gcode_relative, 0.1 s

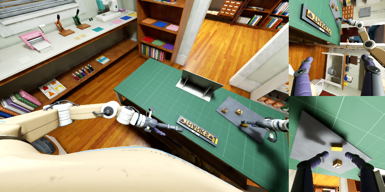R 412 -630 915, 37 -3 -93, 10 100 0, 44, tips 0 -30 146, 0 30 147. L 230 -94 1051, -8 -94 -34, -3 -34 94, 126, tips 0 75 146, 0 -74 147. Base. Head 10 55. Camera 86 10 1543, 56 10 -82, 17 -98 0

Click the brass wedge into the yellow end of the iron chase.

T1 G91 G1 X-0.1 Y0.5 Z-5.2 A0.0 B0.0 C-0.3 S43.6
